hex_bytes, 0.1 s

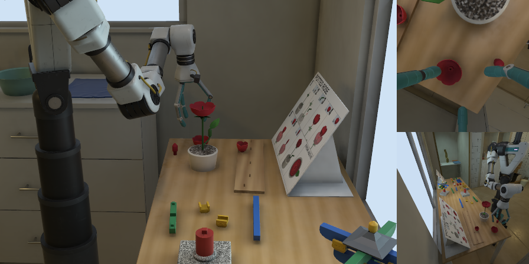R -29 582 1591, 7 100 5, -99 7 9, 73, tips 0 -43 199, 37 21 199, -38 21 199. Base. Camera 699, 0 37 93, 100 1 0

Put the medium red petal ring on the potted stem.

7D07C388F7E381284D939800800800800800800800800800800800800
